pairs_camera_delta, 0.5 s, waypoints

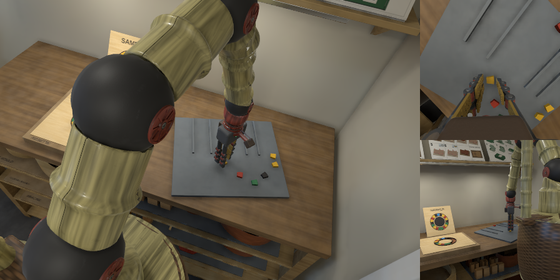R 54 65 1051, -11 63 76, 73 -47 50, 32. Base. Camera 1768, 11 -63 -76

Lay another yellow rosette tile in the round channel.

position x=+0 y=+0 z=+2 | base forward=+1 left=+0 turn_left=+0.0
